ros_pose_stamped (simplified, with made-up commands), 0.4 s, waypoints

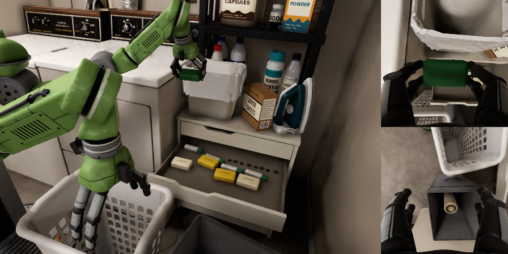R 662 -51 862, 0 0 -100, 17 99 0, 126, tips 18 -74 147, 18 74 147, -18 74 147, -18 -74 147. L 572 573 948, 2 44 -90, 100 3 4, 84, tips 18 52 147, 18 -48 147, -18 -48 147, -18 52 147. Camera 912 -305 1249, -31 81 -51, 93 37 3
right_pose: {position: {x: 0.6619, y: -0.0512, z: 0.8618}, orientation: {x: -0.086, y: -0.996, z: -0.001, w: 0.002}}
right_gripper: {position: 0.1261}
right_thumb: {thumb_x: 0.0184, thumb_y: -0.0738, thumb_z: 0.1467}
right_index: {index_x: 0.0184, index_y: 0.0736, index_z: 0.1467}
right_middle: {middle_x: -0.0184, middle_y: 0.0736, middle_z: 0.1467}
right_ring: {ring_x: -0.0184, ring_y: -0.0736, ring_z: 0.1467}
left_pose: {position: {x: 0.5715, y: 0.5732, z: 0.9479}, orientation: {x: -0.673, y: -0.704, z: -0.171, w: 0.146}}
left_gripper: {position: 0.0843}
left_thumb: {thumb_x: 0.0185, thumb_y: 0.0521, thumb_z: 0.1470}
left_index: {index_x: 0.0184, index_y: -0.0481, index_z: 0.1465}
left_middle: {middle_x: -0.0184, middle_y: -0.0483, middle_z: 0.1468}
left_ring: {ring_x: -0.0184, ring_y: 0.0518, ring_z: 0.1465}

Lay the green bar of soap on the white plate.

right_pose: {position: {x: 0.6620, y: -0.0514, z: 0.8618}, orientation: {x: -0.086, y: -0.996, z: -0.001, w: 0.002}}
left_pose: {position: {x: 0.4667, y: 0.6496, z: 1.0155}, orientation: {x: -0.651, y: -0.719, z: -0.187, w: 0.158}}
left_gripper: {position: 0.0694}
left_thumb: {thumb_x: 0.0185, thumb_y: 0.0365, thumb_z: 0.1467}
left_index: {index_x: 0.0184, index_y: -0.0217, index_z: 0.1435}
left_middle: {middle_x: -0.0184, middle_y: -0.0230, middle_z: 0.1439}
left_ring: {ring_x: -0.0184, ring_y: 0.0225, ring_z: 0.1443}
